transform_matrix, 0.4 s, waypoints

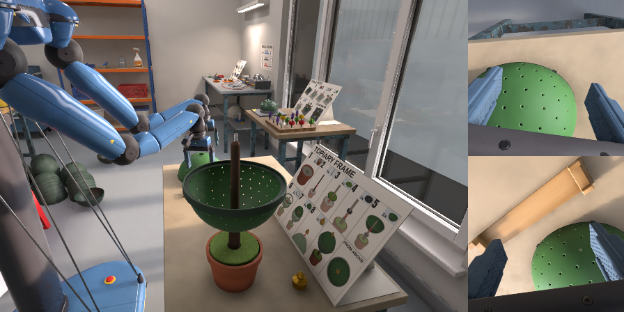R 527 135 121, 6 -1 -100, -91 42 -6, 94. L 591 411 112, 8 -2 -100, 97 -23 9, 94. Base. Camera 426 -894 595, 21 90 -39, 97 -23 1
right matrix: -0.421 -0.905 0.057 0.527 -0.907 0.421 -0.014 0.135 -0.012 -0.058 -0.998 0.121; gripper: 0.094
left matrix: 0.227 0.970 0.083 0.591 0.974 -0.226 -0.019 0.411 0.001 0.085 -0.996 0.112; gripper: 0.094
base: 0.000 0.000 0.000

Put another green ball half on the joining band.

right matrix: -0.345 -0.937 0.054 0.501 -0.938 0.343 -0.054 0.163 0.032 -0.069 -0.997 0.109
left matrix: 0.336 0.939 0.073 0.592 0.941 -0.337 0.008 0.413 0.032 0.066 -0.997 0.109
